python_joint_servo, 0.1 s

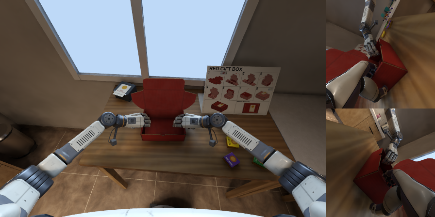R joints 28 38 -49 84 94 -38 -91, 554 -112 43, 43 24 -87, -1 97 26, 72, tips 19 6 124, 21 99 124, 4 86 125, -13 83 122, -28 87 110. L joints 25 35 -43 83 91 -43 -93, 558 113 43, 43 -25 -87, 2 96 -26, 27, tips 18 -30 123, 21 -76 125, 4 -67 125, -12 -69 122, -28 -71 109. Torso joints 840. Base. Head 0 50. Camera 131 0 707, 64 0 -77, 0 -100 0
right.servo_j([0.488, 0.656, -0.860, 1.474, 1.646, -0.664, -1.592])
right.gripper.move(0.072)
right.move_thumb(0.019, 0.006, 0.124)
right.move_index(0.021, 0.099, 0.124)
right.move_middle(0.004, 0.086, 0.125)
right.move_ring(-0.013, 0.083, 0.122)
right.move_little(-0.028, 0.087, 0.110)
left.servo_j([0.439, 0.605, -0.748, 1.453, 1.593, -0.743, -1.615])
left.gripper.move(0.027)
left.move_thumb(0.018, -0.030, 0.123)
left.move_index(0.021, -0.076, 0.125)
left.move_middle(0.004, -0.067, 0.125)
left.move_ring(-0.012, -0.069, 0.122)
left.move_little(-0.028, -0.071, 0.109)
torso.move(0.840)
base.move(0.000, 0.000, 0.000)
head.move(0.000, 0.871)

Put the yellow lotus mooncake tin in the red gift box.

right.servo_j([0.618, 0.711, -0.928, 1.590, 1.477, -0.762, -1.198])
right.gripper.move(0.073)
right.move_thumb(0.017, 0.003, 0.124)
right.move_index(0.021, 0.089, 0.125)
right.move_middle(0.004, 0.089, 0.125)
right.move_ring(-0.013, 0.089, 0.122)
right.move_little(-0.028, 0.090, 0.108)
left.servo_j([0.562, 0.657, -0.808, 1.567, 1.438, -0.845, -1.235])
left.gripper.move(0.029)
left.move_thumb(0.015, -0.025, 0.124)
left.move_index(0.021, -0.069, 0.125)
left.move_middle(0.004, -0.068, 0.125)
left.move_little(-0.028, -0.072, 0.109)
torso.move(0.841)
